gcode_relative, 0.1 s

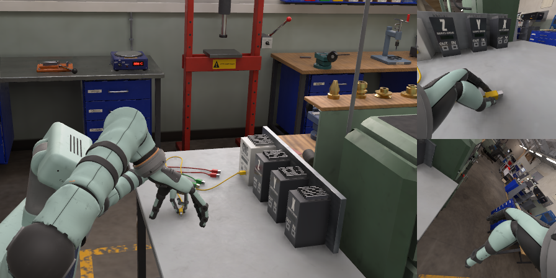R 400 -60 415, 0 0 -100, 100 0 0, 81, tips 13 -10 103, 18 89 104, 3 90 105. L 293 675 14, 22 -65 -73, -95 -31 0, 2, tips 12 -29 104, 15 -49 105, 6 -37 56. Base. Camera 538 -912 914, -9 93 -36, 99 11 4

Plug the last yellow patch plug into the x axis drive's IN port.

T2 G91 G1 X3.5 Y-1.5 Z7.8 A-1.4 B0.7 C1.2 S0.0
